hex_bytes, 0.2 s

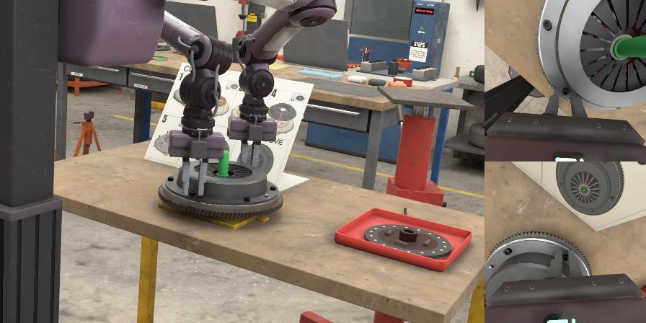R 52 424 1622, 0 100 0, 98 0 17, 12. L -67 425 1414, 0 100 0, 98 0 17, 20. Base. Camera 1296, 2 24 97, 100 -9 0

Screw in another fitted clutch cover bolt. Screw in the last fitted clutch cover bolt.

8038098057F58179C1FF07FB7FB7F88087FC9C6FEF800800800
